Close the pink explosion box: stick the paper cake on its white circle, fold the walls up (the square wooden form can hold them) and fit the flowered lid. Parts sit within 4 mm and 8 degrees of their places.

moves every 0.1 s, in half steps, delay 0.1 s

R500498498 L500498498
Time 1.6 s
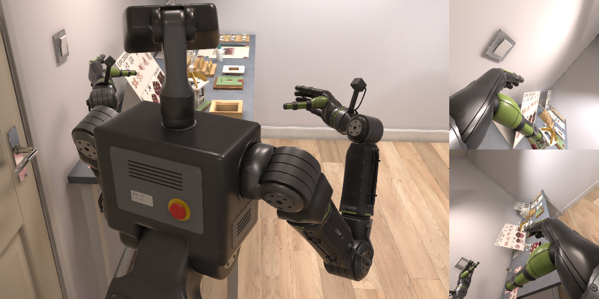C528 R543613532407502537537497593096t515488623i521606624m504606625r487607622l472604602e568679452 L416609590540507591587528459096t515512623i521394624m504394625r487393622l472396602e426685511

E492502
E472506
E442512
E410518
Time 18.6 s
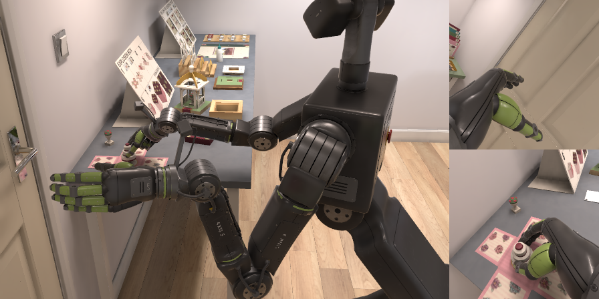C528 R416685593434573481484510598033t514522624i523567625m506573626r490543556l478542550e528659573 L433609430407507536536527589096t515512623i521394624m504394625r487393622l472396602e512685444

R498516499510500498500
R500512500
R503510499
R503510499t500512498m500489496
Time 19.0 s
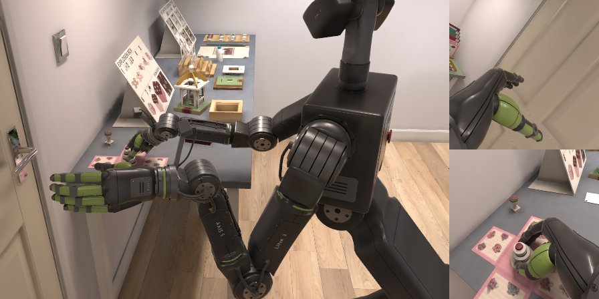C528 R415688593435575485484505599033t514522624i523567625m506573626r490543556l478542550e528659572 L433609430407507536536527589096t515512623i521394624m504394625r487393622l472396602e512685444

R502506501
hold
R502504501
hold
hold
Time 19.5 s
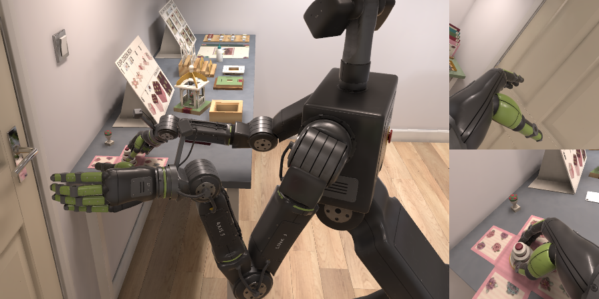C528 R415689593435574485483505598033t515522624i523567625m506573625r490543556l478542550e528659572 L434609430407507536536527589096t515512623i521394624m504394625r487393622l472396602e512685444

R502496501
R504486500
R505472503
R509462504
R518456508
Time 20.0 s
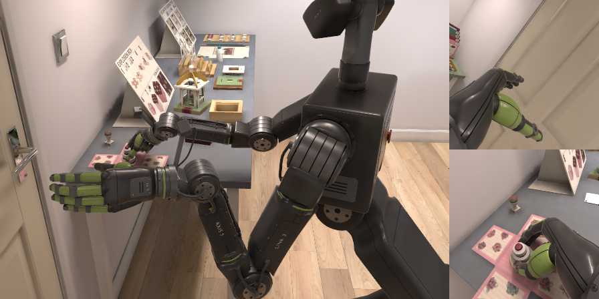C528 R416687593435575485484506598033t514522624i523566625m506573625r490543556l478542550e528659572 L433609430407507536536527589096t515512623i521394624m504394625r487393622l472396602e512685444

R527454513
R540446519
R551440528e528506548
R560450541e541500574
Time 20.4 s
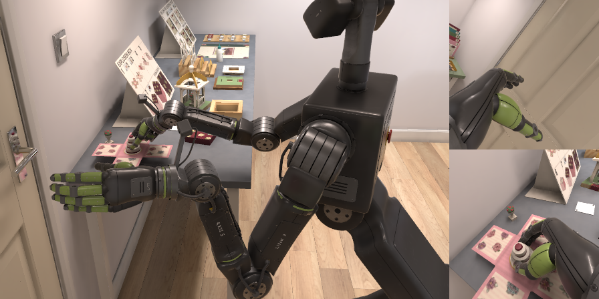C528 R421676595435574485484505599033t514522624i523566625m506573625r490543556l478542550e531661576 L433609430407507536536527589096t515512623i521394624m504394625r487393622l472396602e512685444

R567466551500500500500e547504570
R568484558e552512555
R567494560
R568498562
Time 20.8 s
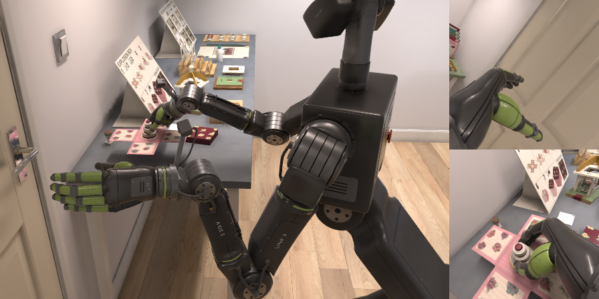C528 R435669606435574486484505599033t514522624i523566625m506573625r490543556l478542550e541663590 L434609430407507536536528589096t515512623i521394624m504394625r487393622l472396602e512685444

R568498562t501513498m500490497
R566498562
R566498562e561502539
R568498562
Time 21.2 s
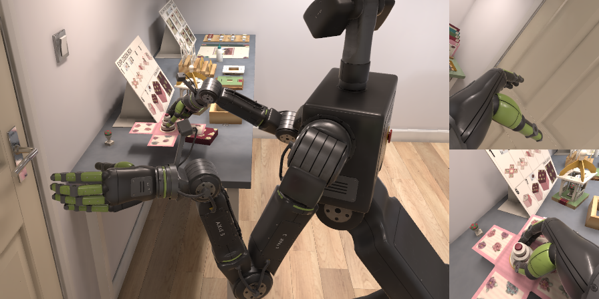C528 R449669620435574485484505599033t515522624i523566625m506573625r490543556l478542550e554666598 L434609430407507536536528589096t515512623i521394624m504394625r487393622l472396602e512685444

R569498561
R569498561
R567498560
R567498560
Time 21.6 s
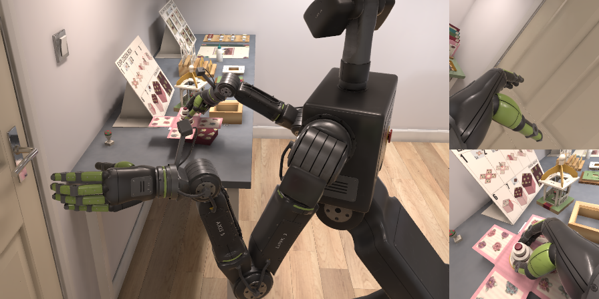C528 R464669633435574486484505599033t515522624i523566625m506573625r490543556l478542550e569666606 L434609430407507536536528589096t515512623i521394624m504394625r487393622l472396602e512685444

R566498562e564484528
R567498560501500498500
R567498560
R564498561
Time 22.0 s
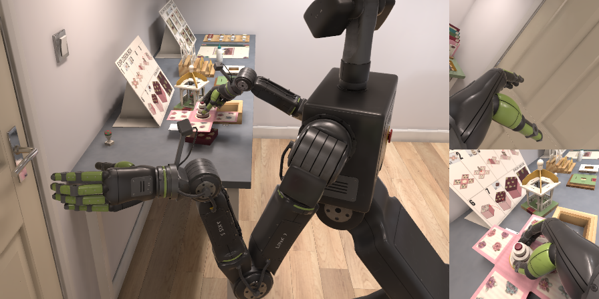C528 R479669647435575486484505599033t515522624i523566625m506573625r490543556l478542550e583663612 L434609430407507536536528589096t515512623i521394624m504394625r487393622l472396602e512685444

R564498563
R559502567
R550504574
R534506578
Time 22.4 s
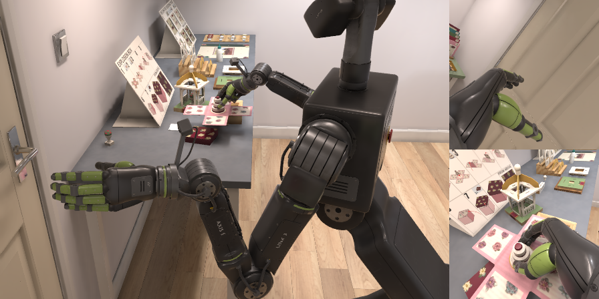C528 R493669662435575486484505599033t515522624i523566625m506573625r490543556l478542550e594659615 L434609430407507536536528589096t515512623i521394624m504394625r487393622l472396602e512685444

R524508582t499513497
R517508572
R511506558
R507502541
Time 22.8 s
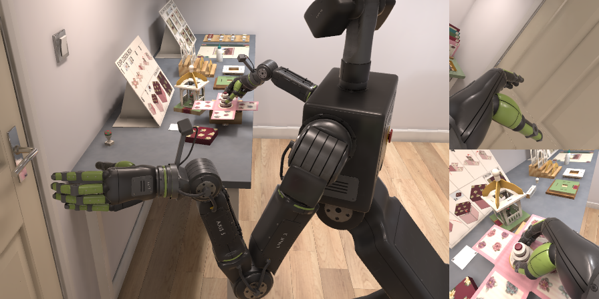C528 R498671679435575485483505598033t515522624i523566625m506573625r490543556l478542550e593655618 L434609430407507536536528589096t515512623i521394624m504394625r487393622l472396602e512685444

R505500527
R503500512
hold
hold
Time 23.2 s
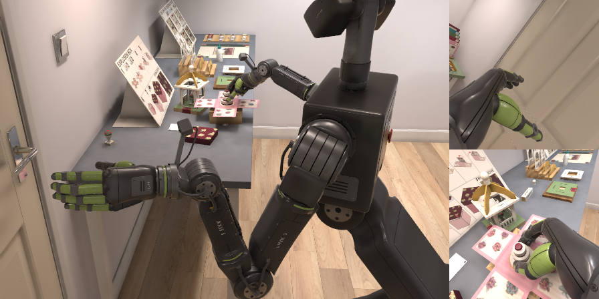C528 R499672687435575486484505599033t515522624i523566625m506573625r490543556l478542550e590653619 L434609430407507536536528589096t515512623i521394624m504394625r487393622l472396602e512685444

hold
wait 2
R498496495
hold
hold
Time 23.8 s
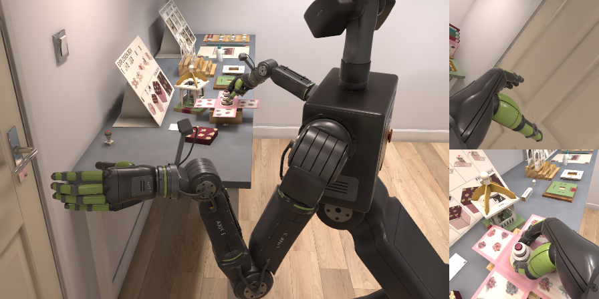C528 R499673686435575486484505599033t515522624i523566625m506573625r490543556l478542550e590653619 L434609430407507536536528589096t515512623i521394624m504394625r487393622l472396602e512685444

hold
R501504507495496502500
R501512516492494503500
R501512512
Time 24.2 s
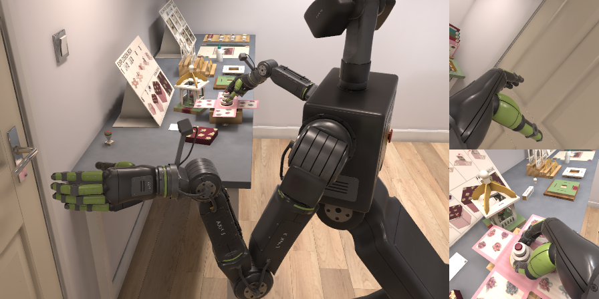C528 R499674687435574483482507598033t515522624i523566625m506573625r490543556l478542550e589653619 L434609430407507536536528589096t515512623i521394624m504394625r487393622l472396602e512685444

R501510503500498500500
hold
R500498496
hold
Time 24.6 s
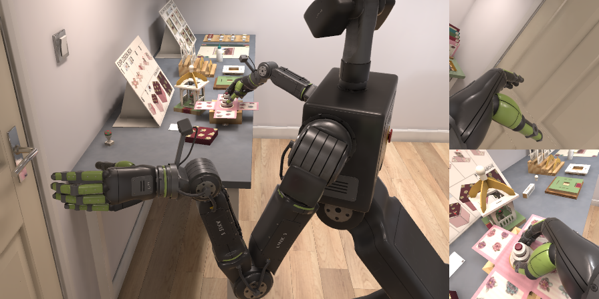C528 R499676689435574481481508598033t515522624i523566625m506573625r490543556l478542550e587653619 L434609430407507536536528589096t515512623i521394624m504394625r487393622l472396602e512685444

hold
Rt499510498i500499499m500492497
Rt500503500i500499500m500497500
Rt500499500i500501500m500501500
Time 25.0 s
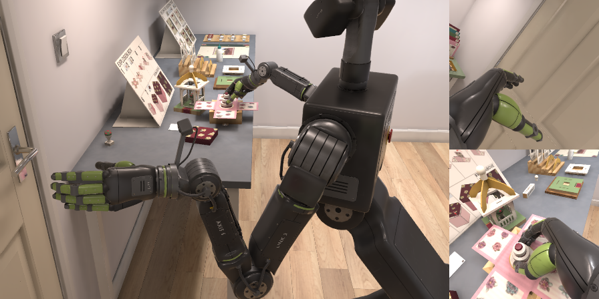C528 R499676689435574481481508598033t515522624i523567624m506573625r490543556l478542550e587653619 L434609430407507536536528589096t515512623i521394624m504394625r487393622l472396602e512685444

Rt500497500i500503500m500503500
Rt500495500i500505500m500505500
Rt500494500i500509501m500506500r500498504l500498504
Rt500496500i500508501m500502500r500499503l500499503
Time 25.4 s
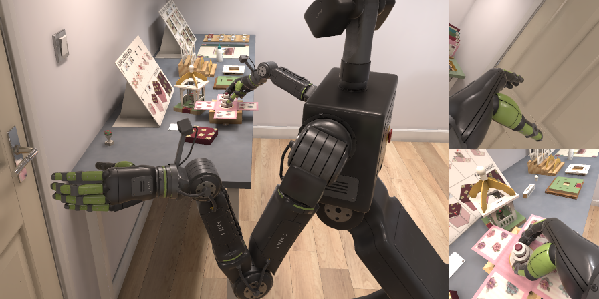C528 R499676689435574481481508598042t515517625i523571625m506577625r490543556l478542551e587653619 L434609430407507536536528589096t515512623i521394624m504394625r487393622l472396602e512685444

Rt500499500r500498506l501498506
Rl501499503
hold
R501492498i500501500r500500502l500500502
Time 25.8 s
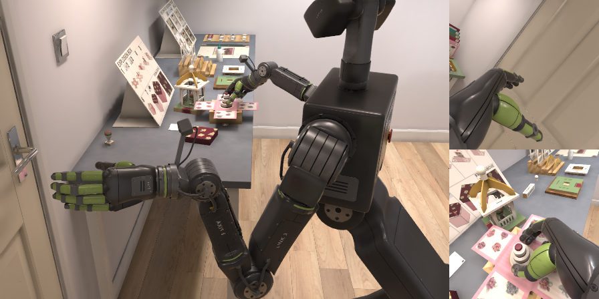C528 R499676689435574481481508598048t515515625i523577626m506578625r490540562l479539556e587653619 L434609430407507536536528589096t515512623i521394624m504394625r487393622l472396602e512685444

R501484498504496495500r500500502
R499474497508490488500r500500502
R499458497513484482500r500500502l500500502
R501444498517482477500r500500502
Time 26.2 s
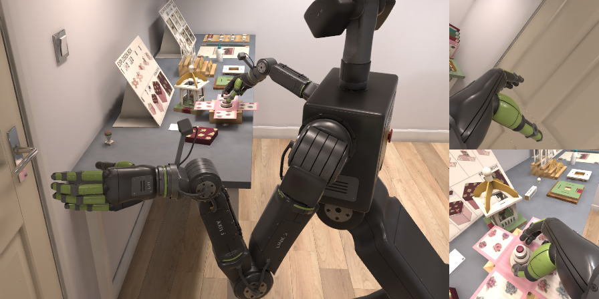C528 R499672688441578481476505597048t515515625i523578626m506578625r490540564l478539558e587651620 L434609430407507536536528589096t515512623i521394624m504394625r487393622l472396602e512685444

R502444496517480477500l501500501
R503452495516482479500
R502470496510488487500
hold
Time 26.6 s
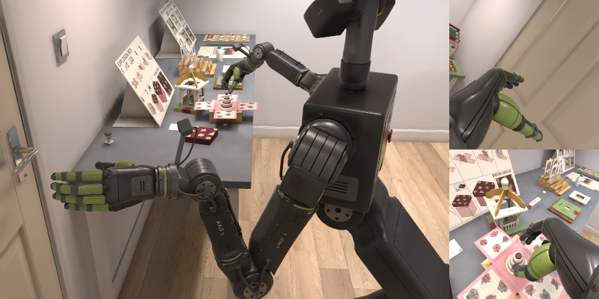C528 R500662688457589485463498593048t515515625i523578626m506578625r490540566l479539559e584643623 L434609430407507536536528589096t515512623i521394624m504394625r487393622l472396602e512685444

hold
hold
R502496496504496495500t500506500i500494500m500494500
R502496496507492490500t500512500i500488500m500488500
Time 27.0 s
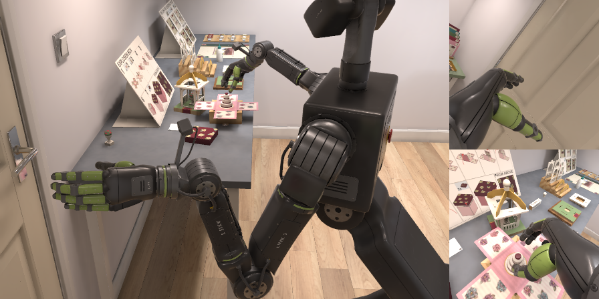C528 R500662688458589485462498592048t515515625i523578626m506578625r490540566l479539559e583643624 L434609430407507536536528589096t515512623i521394624m504394625r487393622l472396602e512685444

R502494496512488484500t500512500i500487500m500488500
R500494496516484481500t500511500i500487500m500487500
R501496494516482479500t500511500i500491500m500488500
R501496494516482479500t500509500i500493500m500494500
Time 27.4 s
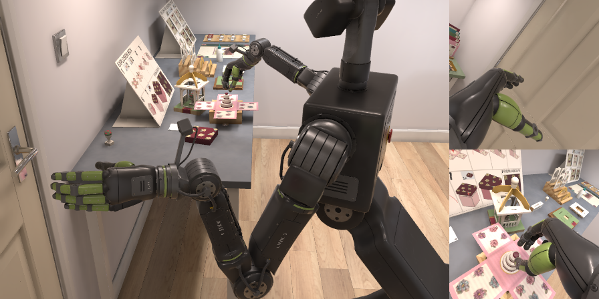C528 R500662688471595490452495588018t515529625i523562626m506562626r490540566l479539559e582641624 L434609430407507536536528589096t515512623i521394624m504394625r487393622l472396602e512685444

R501496494516482479500t500505500m500496500
R501496494515482478500t500502499i500497499m500497499
R501496494514480480500t500501500m500499500
R501496494516482481500t500501500
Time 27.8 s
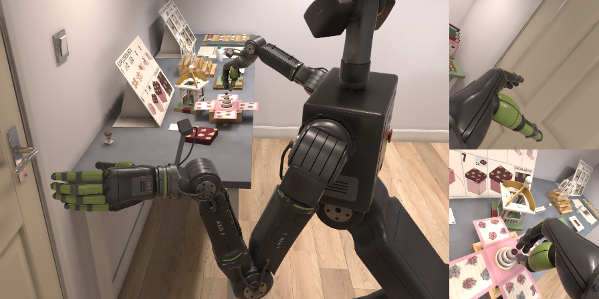C528 R501662688488599499439494579005t515536624i523556625m506556625r490540566l479539559e579638625 L434609430407507536536528589096t515512623i521394624m504394625r487393622l472396602e512685444

R502498496515486483500
R502498496511488485500
R502496496507490490500
R500496496505494494500
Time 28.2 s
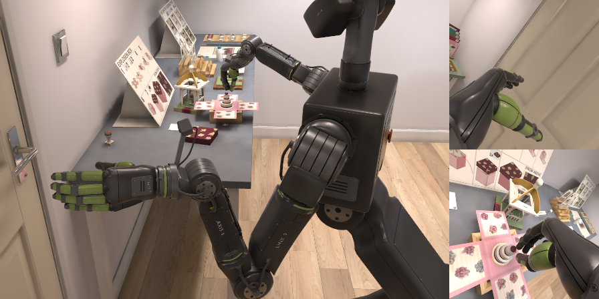C528 R501663688500600508430494571004t515537625i523556625m506557626r490540566l479539559e578637625 L434609430407507536536528589096t515512623i521394624m504394625r487393622l472396602e512685444

hold
R502496496501498498500
hold
R501496498
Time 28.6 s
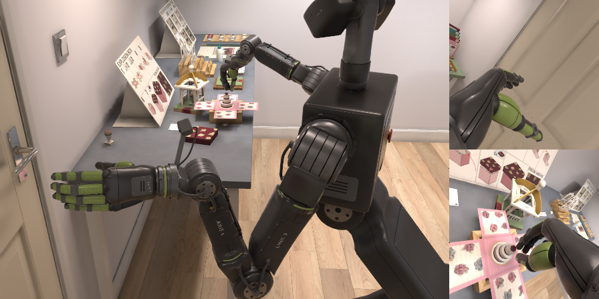C528 R501662688503599510428495570004t515537625i523556625m506557626r490540566l479539559e578637625 L434609430407507536536528589096t515512623i521394624m504394625r487393622l472396602e512685444

R501498498
R499502497
R501508498
R501508498
R501506498
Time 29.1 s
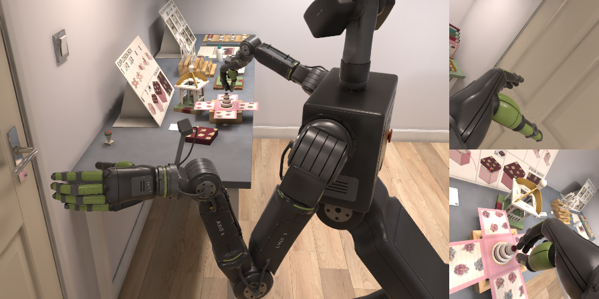C528 R501664688503600510428495570004t515537625i523556625m506557626r490540566l479539559e578637625 L434609430407507536536528589096t515512623i521394624m504394625r487393622l472396602e512685444

R501508498
R501512498
R501518498i500501501
R501526498
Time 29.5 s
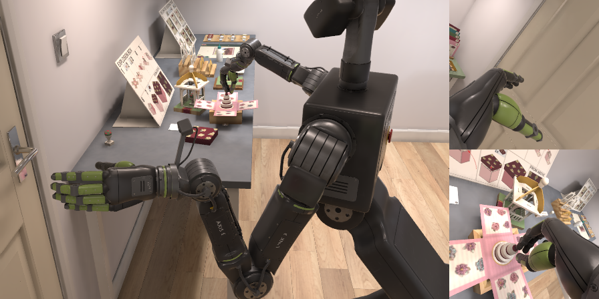C528 R501666688502599510428494570004t515537625i523555625m506557626r490540566l479539559e578638625 L434609430407507536536528589096t515512623i521394624m504394625r487393622l472396602e512685444

R503530499
R503534497i501504502
R503534499
R505540498
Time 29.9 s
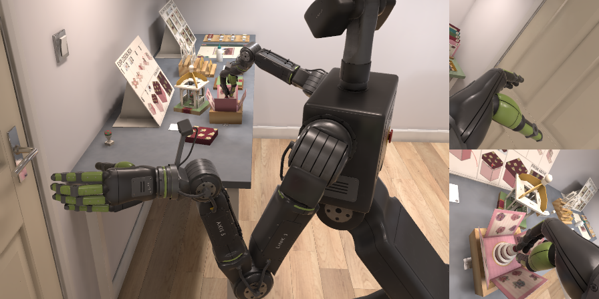C528 R501669688501599510429493570003t515537625i523554625m506557626r490540566l479539559e578640624 L434609430407507536536528589096t515512623i521394624m504394625r487393622l472396602e512685444

R503536499i501504501
R500516500i501501500
R501508498i500499499
R502504496
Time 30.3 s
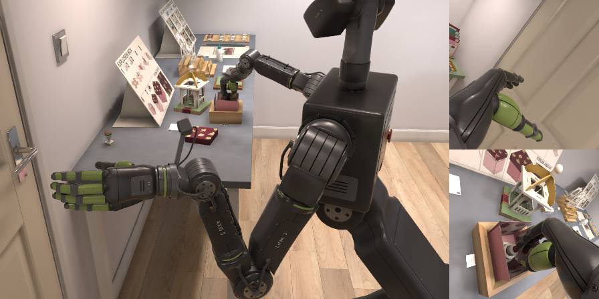C528 R501676688502600509428495570005t515537625i524558626m506557626r490540566l479539559e578642623 L434609431407507536536528589096t515512623i521394624m504394625r487393622l472396602e512685444

hold
hold
Ri500499500
hold
hold
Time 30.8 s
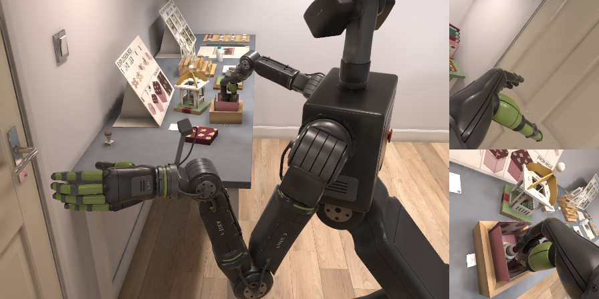C528 R501677688502600510428495570005t515537625i524557626m506557626r490540566l479539559e578642623 L434609430407507536536528589096t515512623i521394624m504394625r487393622l472396602e512685444

R502488496
R502476496
R501456498
R499444497
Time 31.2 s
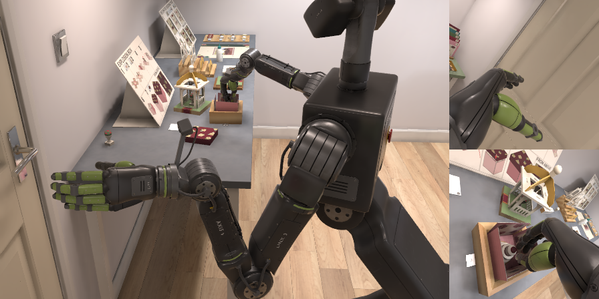C528 R501674688503600510428495570004t515537625i524556626m506557626r490540566l479539559e579642623 L434609430407507536536528589096t515512623i521394624m504394625r487393622l472396602e512685444

R502442496500506504500e499476511
R501446494499512506500
R495458478497518512500
R487476461497526516500
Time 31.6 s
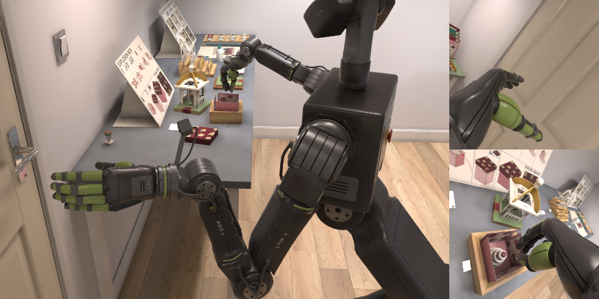C528 R501662687499600509433493574004t515537625i524556626m506557626r490540566l479539559e579637625 L434609430407507536536528589096t515512623i521394624m504394625r487393622l472396602e512685444

R485492451497530516500
R483504446496528518500
R480508442496528518500
R481510441494528517500
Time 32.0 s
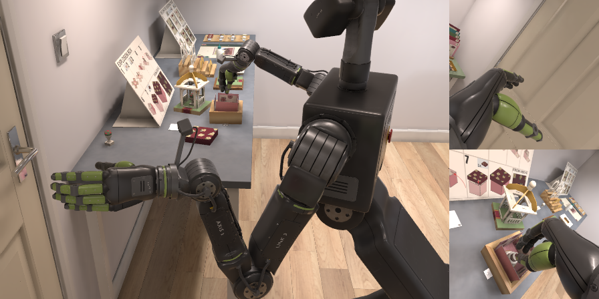C528 R497662676487599507452487587004t515537625i524556626m506557626r490540566l479539559e582641624 L434609430407507536536528589096t515512623i521394624m504394625r487393622l472396602e512685444

R481510441494528517500
R483510441497530516500
R482508443497528516500
R481508441494528517500
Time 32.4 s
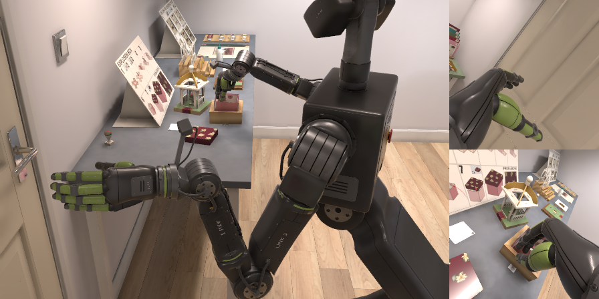C528 R492664664476597508474486596004t515537625i524556626m506557626r490540566l479539559e581648621 L434609430407507536536528589096t515512623i521394624m504394625r487393622l472396602e512685444

R481510441494530517500
R481510441496528518500
R481510441497528516500e473528478
R481510441497528516500
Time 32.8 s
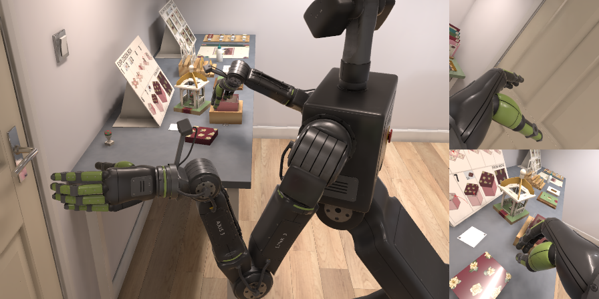C528 R487667651465593511497488599004t515537625i524556626m506557626r490540566l479539559e576655616 L434609430407507536536528589096t515512623i521394624m504394625r487393622l472396602e512685444

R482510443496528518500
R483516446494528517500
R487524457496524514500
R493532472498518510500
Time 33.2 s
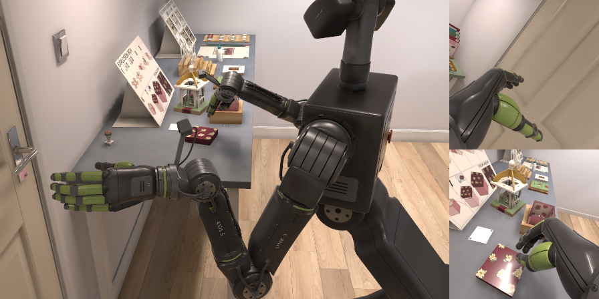C528 R483670639456588516520492598004t515537625i524556626m506557626r490540566l479539559e569662610 L433609430407507536536528589096t515512623i521394624m504394625r487393622l472396602e512685444

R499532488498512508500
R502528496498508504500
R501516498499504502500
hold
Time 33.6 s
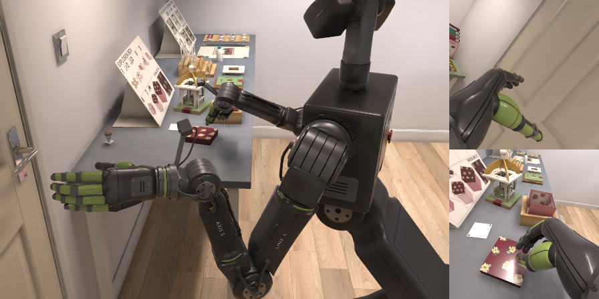C528 R482677637454587519529495596004t515537625i524556626m506557626r490540566l479539559e568667605 L434609430407507536536528589096t515512623i521394624m504394625r487393622l472396602e512685444

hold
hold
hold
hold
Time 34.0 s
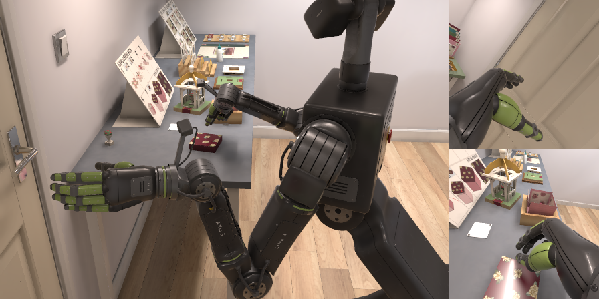C528 R482677637454586519529495595004t515537625i524556626m506557626r490540566l479539559e568667605 L434609430407507536536528589096t515512623i521394624m504394625r487393622l472396602e512685444

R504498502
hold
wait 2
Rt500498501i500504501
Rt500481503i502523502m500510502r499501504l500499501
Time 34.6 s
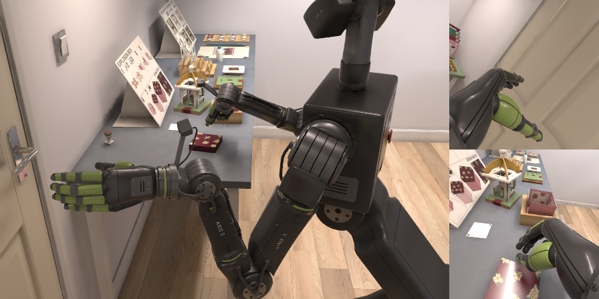C528 R482677637454587519529495596004t515537625i524556626m506557626r490540566l479539559e568667605 L434609430407507536536528589096t515512623i521394624m504394625r487393622l472396602e512685444

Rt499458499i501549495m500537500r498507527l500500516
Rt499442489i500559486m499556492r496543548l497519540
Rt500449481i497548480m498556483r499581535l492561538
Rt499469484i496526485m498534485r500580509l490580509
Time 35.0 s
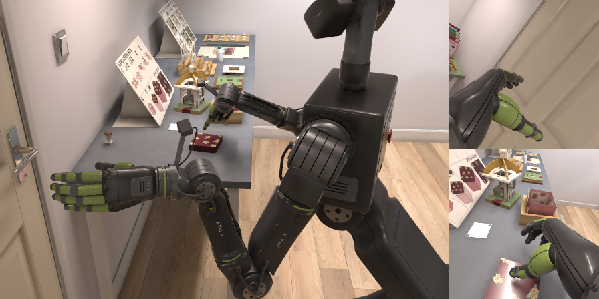C528 R482677637454587519529495596085t514498625i525603622m506592626r489549597l479540580e568667605 L434609430407507536536528589096t515512623i521394624m504394625r487393622l472396602e512685444

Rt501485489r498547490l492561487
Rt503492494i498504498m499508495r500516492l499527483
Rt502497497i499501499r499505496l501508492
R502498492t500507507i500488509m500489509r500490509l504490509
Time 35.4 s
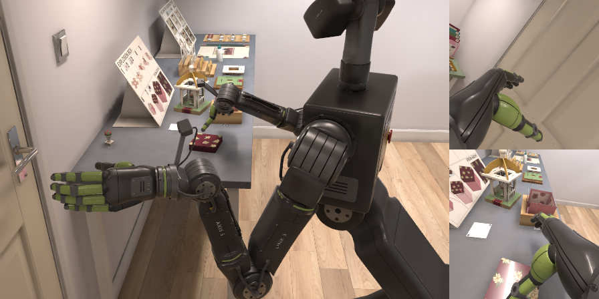C528 R482677637454587519529495596096t515465608i521629608m504627611r488628606l468621589e568667605 L434609430407507536536528589096t515512623i521394624m504394625r487393622l472396602e512685444

R502500477500498500500t500513510i500486511m500488510r500489509l502495505
R501506461500496500500i500488509m500487509r500488509l501495505e503506493
R500510447500496500500t500508505r500495504l500498502e502510490
R499524451500496500500t500505502i500496502r500496503
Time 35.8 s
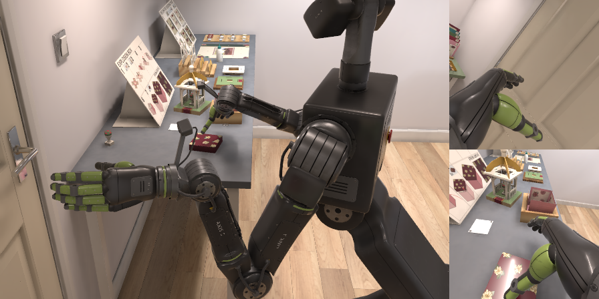C528 R482678632453587518528495596096t515475616i521617618m504617619r488618614l472614595e569668604 L434609430407507536536528589096t515512623i521394624m504394625r487393622l472396602e512685444

R496540465500496500500t500503501i500499500m500501500
R493544481t500496498i500498501m500498501
R496540494t500494497m500499501
R498526499t500501500i500501500m500499500
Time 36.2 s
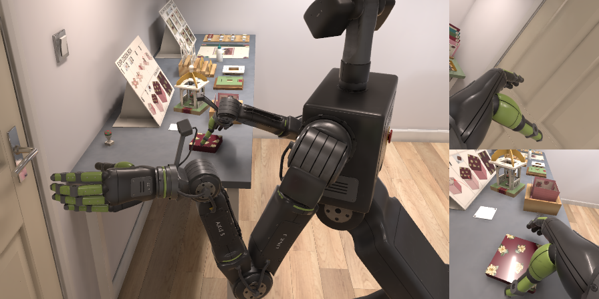C528 R481686625453587517526495597096t515479618i521614619m504615621r488615617l472611598e569672600 L433609430407507536536528589096t515512623i521394624m504394625r487393622l472396602e512685444

R500514500t500506502i500499500m500499500
R500506500t500503501i500500501m500501500
Rt500501500m500499500
Rt500506503i500496502m500497501
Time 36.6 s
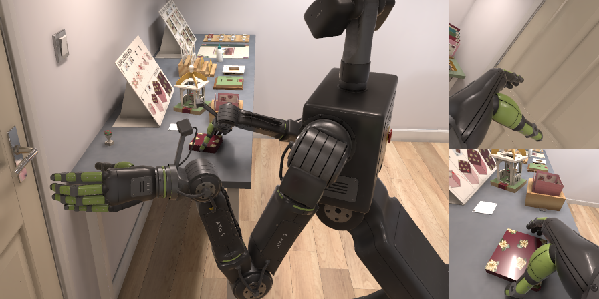C528 R481690625453587517526495597096t515481619i521613620m504613621r488615617l472611598e570673599 L433609430407507536536528589096t515512623i521394624m504394625r487393622l472396602e512685444

Rt500500501i500499500m500500501
Rt500499500m500501500
Rt500500501i501493502m500493501r499493502
Rt501510504i501493503m500493502
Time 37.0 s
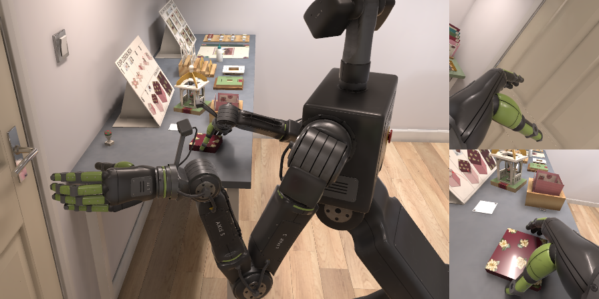C528 R481691624453587517526495597096t515482620i521612620m504613622r488615617l472611598e570673599 L433609430407507536536528589096t515512623i521394624m504394625r487393622l472396602e512685444

Rt501504502i501493502m500493501r499493502
Rt501504501i500493502m500493501r499493502
Ri500493502m500493501r500493502
Rt500503501i500493502m500493501r500493501
